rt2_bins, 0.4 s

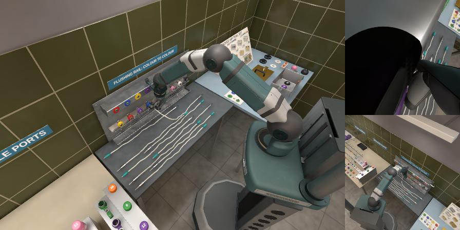R 656 -188 150, 45 44 -78, -45 -64 -62, 0, tips 17 38 105, 19 56 108, 7 43 66. Base. Camera 335 516 983, 18 -63 -75, -96 -28 1

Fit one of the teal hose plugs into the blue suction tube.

0 129 128 128 128 128 128 235 128 122 130 127 134 130 128 128 132 128 128 128
